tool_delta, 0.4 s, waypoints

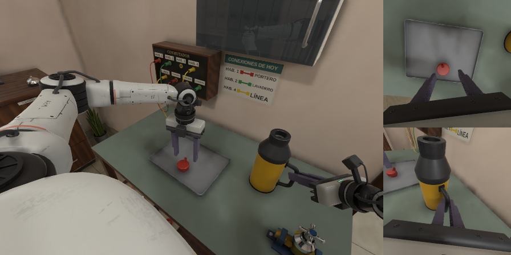R 351 486 370, -20 61 77, 97 1 24, 14. L -22 500 480, 0 100 -3, 92 -1 -39, 70. Base. Head 48 37. Camera 599, 0 60 80, 100 0 0

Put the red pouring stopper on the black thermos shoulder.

R500500500500499500486 L498487514500500491500 B500500500
